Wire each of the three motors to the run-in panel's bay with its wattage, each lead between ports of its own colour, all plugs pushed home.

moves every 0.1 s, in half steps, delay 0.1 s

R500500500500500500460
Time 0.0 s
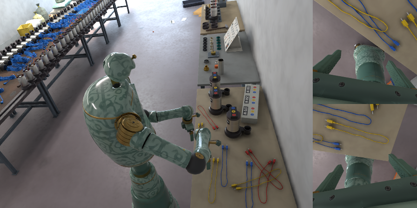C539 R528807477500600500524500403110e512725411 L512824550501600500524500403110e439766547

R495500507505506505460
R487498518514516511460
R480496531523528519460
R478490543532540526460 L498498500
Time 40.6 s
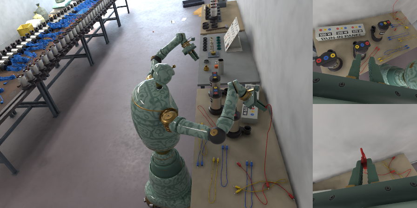C539 R620748510574564478472500404012e545746468 L546749680550572452431500428019e461754713

R488426435498506500500
R489422449
R491420464498504498500
R492420478
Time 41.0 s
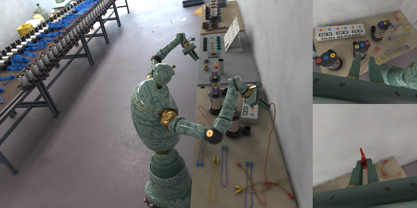C539 R618732495573564475467500405012e541742465 L546749680550572452431500428019e461754713

R492420486500500498500
R493422493
R495422495498498498500
R494422497499498496500
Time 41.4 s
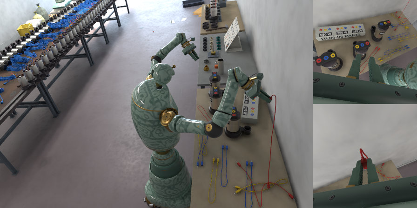C539 R616715492573563474467500406012e542733469 L546749680550572452431500428019e461754713

R494424497
R494436497498500498500
R494452499498498498500
R496472499
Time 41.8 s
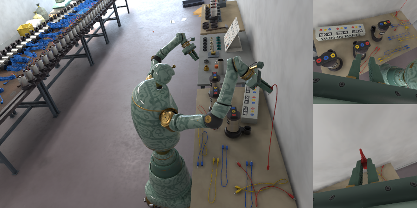C539 R616700491574562475468500405012e543724476 L545749680550572452431500428019e461754713

hold
hold
hold
hold
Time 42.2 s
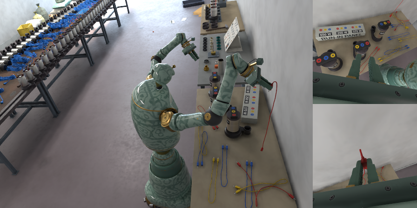C539 R615697491575562475469500405012e543722478 L546749680550572452431500428019e461754713

hold
hold
hold
hold
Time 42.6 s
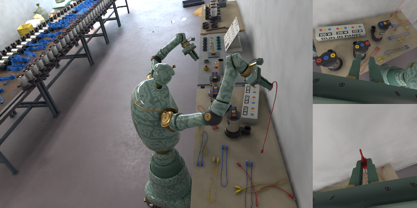C539 R615697491575561475469500405012e543722478 L546749680550572452431500428019e461754713

hold
hold
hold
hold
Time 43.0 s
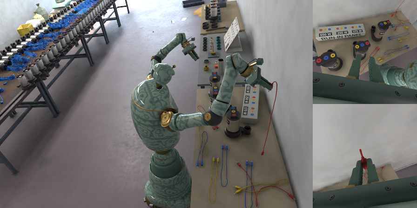C539 R615697491575561475469500405012e543722478 L546749680550572452431500428019e461754713

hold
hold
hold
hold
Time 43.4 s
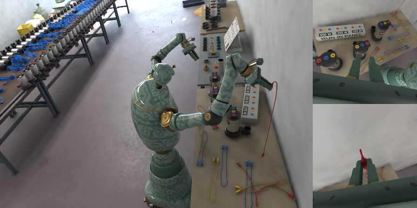C539 R615697491575562475469500405012e543722478 L546749680550572452431500428019e461754713

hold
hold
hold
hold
